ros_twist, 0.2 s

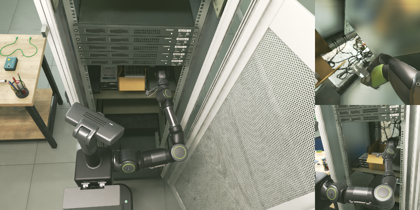R 592 -338 261, 88 -8 -47, 48 10 87, 0, tips 15 31 114, 23 47 106, 5 47 103, -11 102 110, -29 98 91. Camera -349 -144 1341, 52 -13 -84, -8 -99 10

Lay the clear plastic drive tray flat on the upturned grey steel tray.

twist: {linear: {x: -0.048, y: -0.067, z: -0.207}, angular: {x: -0.04, y: 0.06, z: -0.10}}
gripper: {position: 0.000}
thumb: {thumb_x: 0.000, thumb_y: 0.000, thumb_z: 0.000}
index: {index_x: 0.000, index_y: 0.000, index_z: 0.000}
middle: {middle_x: 0.000, middle_y: 0.000, middle_z: 0.000}
ring: {ring_x: 0.000, ring_y: 0.000, ring_z: 0.000}
little: {little_x: 0.000, little_y: 0.000, little_z: 0.000}
